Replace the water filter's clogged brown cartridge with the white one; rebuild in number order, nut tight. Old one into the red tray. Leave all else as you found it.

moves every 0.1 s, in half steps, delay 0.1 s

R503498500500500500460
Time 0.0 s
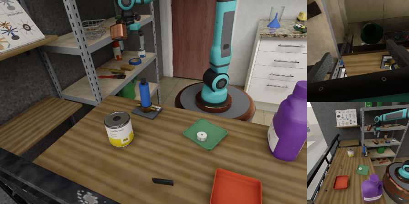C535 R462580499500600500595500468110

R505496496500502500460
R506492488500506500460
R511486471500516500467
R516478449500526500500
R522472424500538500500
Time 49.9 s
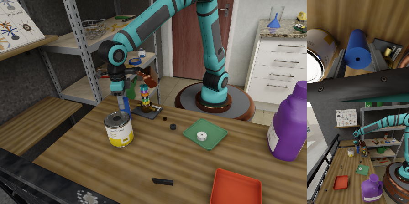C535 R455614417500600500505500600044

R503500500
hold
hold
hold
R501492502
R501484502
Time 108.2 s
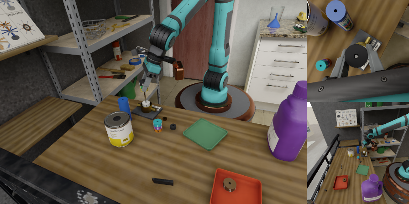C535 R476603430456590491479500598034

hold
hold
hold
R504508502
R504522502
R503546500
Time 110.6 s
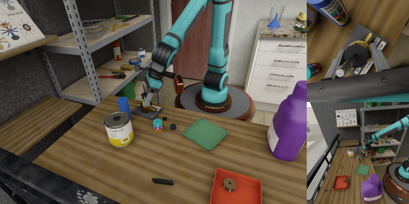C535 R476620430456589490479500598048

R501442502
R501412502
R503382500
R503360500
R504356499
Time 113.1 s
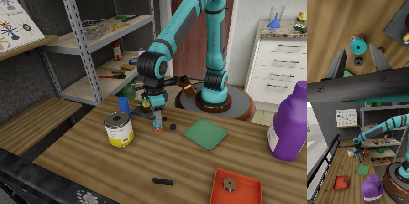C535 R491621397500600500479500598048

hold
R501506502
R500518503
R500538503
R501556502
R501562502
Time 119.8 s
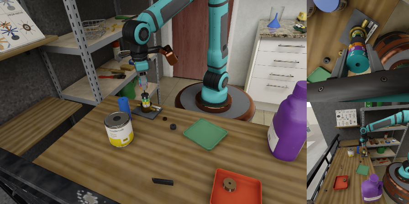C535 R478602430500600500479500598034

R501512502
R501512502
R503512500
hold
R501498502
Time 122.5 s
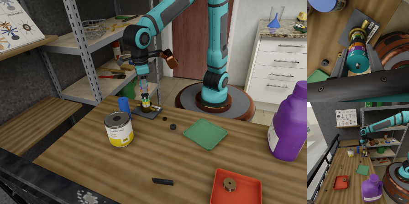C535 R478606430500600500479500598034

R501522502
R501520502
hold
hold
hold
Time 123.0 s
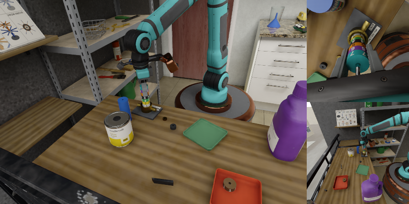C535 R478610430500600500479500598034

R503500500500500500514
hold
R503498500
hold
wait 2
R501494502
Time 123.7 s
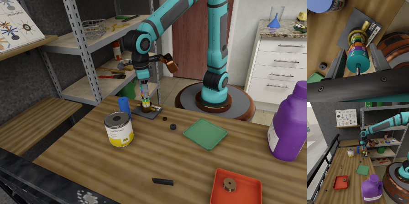C535 R478610430500600500479500598048

R501486502
R501472502
R503444500
R503418500
R503396500
R500390500500500500510
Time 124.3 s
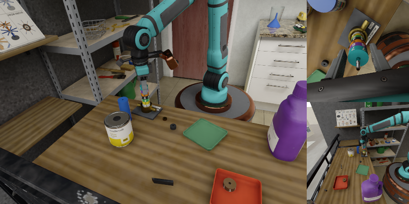C535 R478602430500600500479500598048

R487402493500502500500
R468424482500508500500
R441454467500520500500
R419482451500530500500
R403514444500538500500
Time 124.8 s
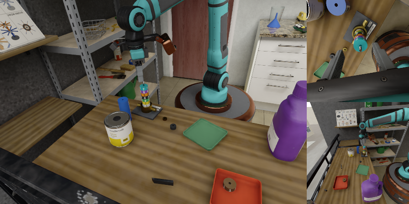C535 R473587427500600500484500599058

R399544442501540502500
R415570452500532503500
R437584465
R465578481
R485562491
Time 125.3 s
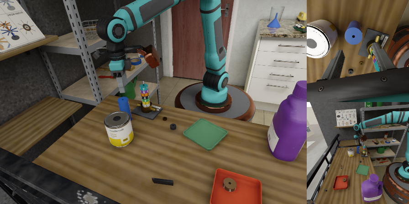C535 R456597418500600500504500600058

R495536496
hold
hold
hold
hold
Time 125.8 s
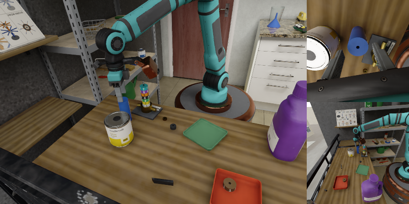C535 R455604417499600500505500600058

R503498500
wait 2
R501510502
R501524502
R501544502
R501556502
R501552502
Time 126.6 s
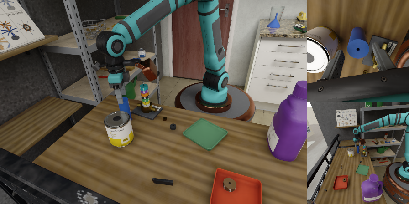C535 R455608417499600500505500600058

R501538502
R502522503
hold
hold
R503498500
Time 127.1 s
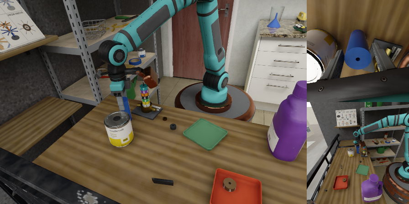C535 R455614417499600500505500600058

R503496500500500500482
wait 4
R501496502500500500493
R501496502500500500504
hold
hold
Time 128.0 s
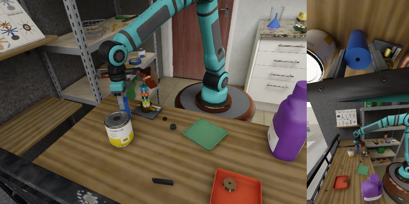C535 R455614417500600500505500600044

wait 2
R503484500
R503468500
R503436500
R504406502
R508376504
R513356507
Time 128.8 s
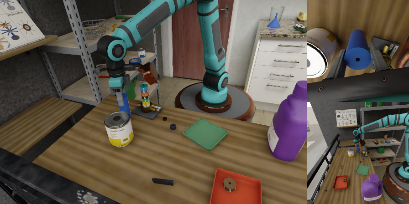C535 R455606417500600500505500600044

R520346512
R528342516500498500500
R541344524500492500500
R559354533500482500500
R578378545500472500500
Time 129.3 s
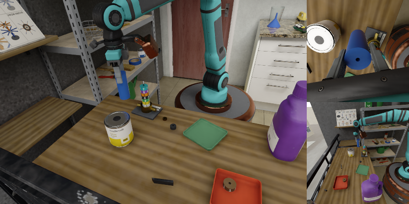C535 R460576420500600500502500600044

R596408555500464500500
R596448555500464500500
R585482548500468500500
R560508535500478500500
R540522522
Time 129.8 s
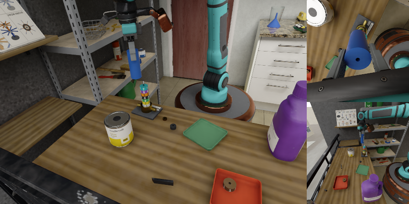C535 R475565429499600500482500598044

R523520513
hold
hold
hold
hold
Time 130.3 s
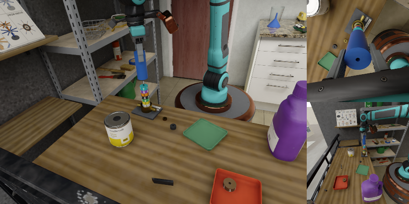C535 R478568431500600500479500598044

R501504502
R501516502
R501532502
R501546502
R503548500
R503542500
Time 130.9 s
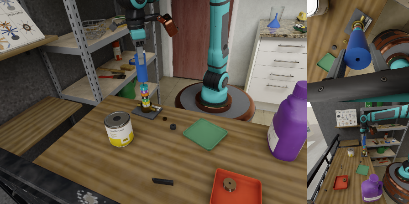C535 R478573431500600500479500598044

R503530500
R503520500
R501510502502500499500
hold
hold
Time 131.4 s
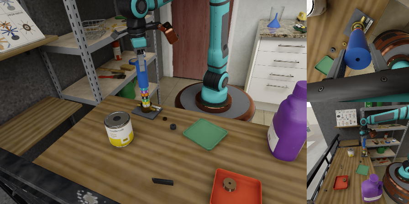C535 R478579431500600500479500598044

hold
R504498502
hold
R504500502
R503506500
R501518502
R501542502
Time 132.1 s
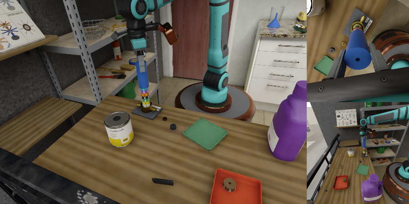C535 R478580431500600500479500598044

R501562502
R503578500
R503582500
R503572500
R503554500
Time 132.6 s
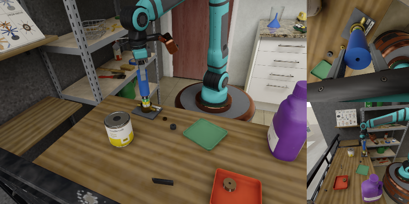C535 R478592430500600501479500598044

R501530502
R502514503
hold
hold
R503496500
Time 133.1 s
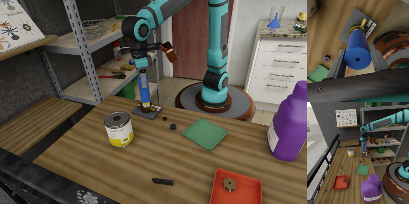C535 R478598431500600500479500598044

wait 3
R503500500
R501502502
R501506502
R501508502
R503510500
R503512500
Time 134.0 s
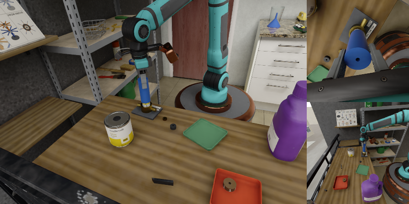C535 R478599431500600500479500598044

R503512500
R502512503
R502510503
R502510503
R503510500
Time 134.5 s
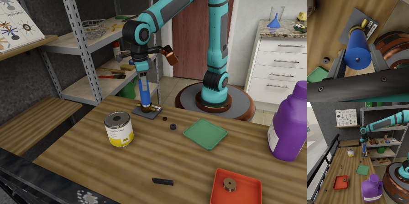C535 R478602431500600500479500598044

R503510500
R503510500
R503510500
R501510502
R501496502
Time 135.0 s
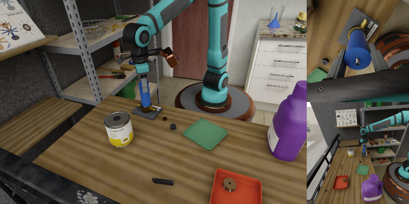C535 R478603431500600501479499598044

hold
hold
hold
R503496500
hold
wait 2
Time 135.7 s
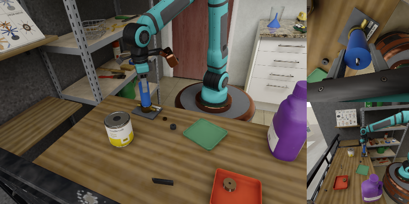C535 R478603431500600500479500598044

hold
R502500499
R502502499
R502506499
R503508500
R501510502
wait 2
R501502502500500503500
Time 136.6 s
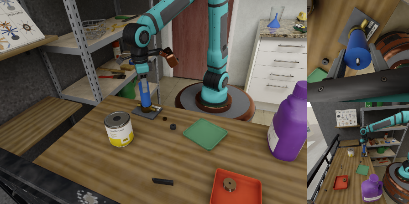C535 R478604430501600500479500598044

R501496502
hold
hold
R501498502498500501500
R501500502
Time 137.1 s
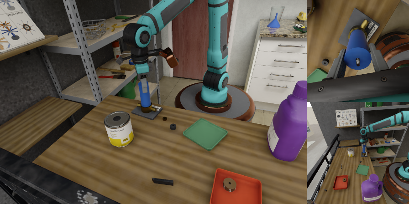C535 R478604430499600500479500598044

R503504500
R503506500
R503506500
hold
hold
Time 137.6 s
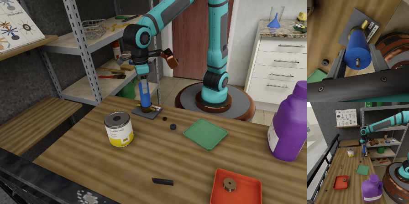C535 R478605430499600500479500598044

hold
R501500502500500500513
R501498502
hold
hold
hold
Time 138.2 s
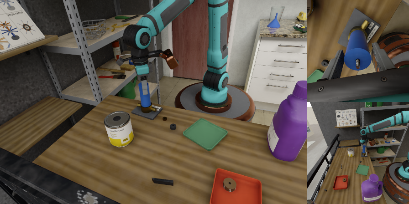C535 R478605430499600500479500598057

hold
R503490500
R503480500
R503458500
R504430502
R506408498
R514402492
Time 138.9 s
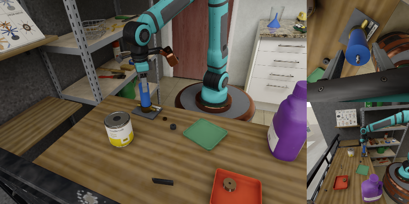C535 R478599430499600500479500598057

R533418474500500500475
R560450453
R581494435
R590540427
R584580432
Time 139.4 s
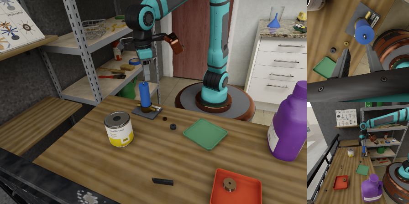C535 R486588424499600500479500598032

R569612446
R552632459
R538646473
R526646482
R518638491
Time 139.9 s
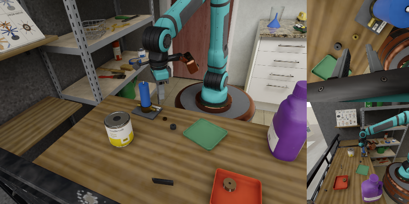C535 R497610414499600500479500598032

R512616496
R507586499
R503554500
R503528500
R501512502
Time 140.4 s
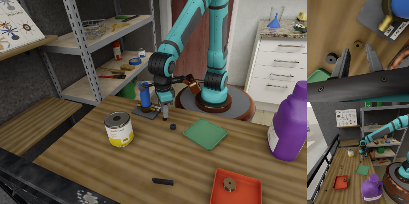C535 R499630413500600500479500598032

hold
hold
hold
hold
R501502502
R500508500
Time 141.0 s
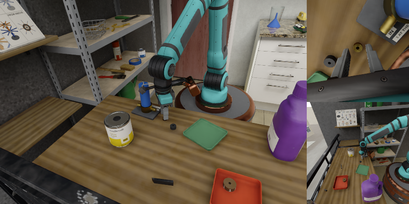C535 R499630413500600500479500598032

R500516500
R500520500
R503520500
R503514500
R503508500
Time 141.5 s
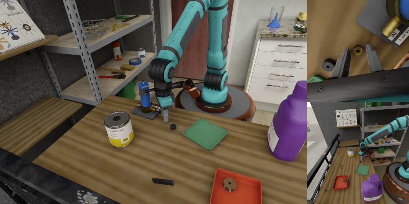C535 R498634413500600500479500598032

hold
hold
R501498502500500500483
R501498502
hold
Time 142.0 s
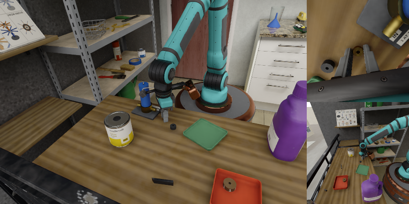C535 R498635413500600500479500598018

R501498502500500500494
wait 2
R501486502
R501472502
R501442502
R501414502
R498384504
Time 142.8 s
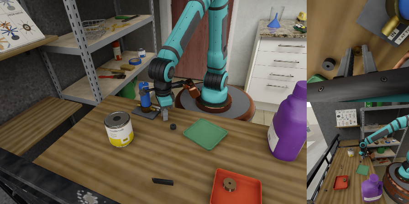C535 R498631413500600500479500598018

R495364506
R489352511
R482348516
R472350526
R461356535
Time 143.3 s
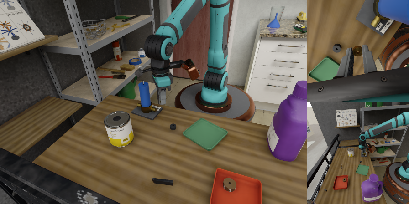C535 R496606415500600500479500598018

R444372551
R428396566
R418436574
R420472573
R437502556
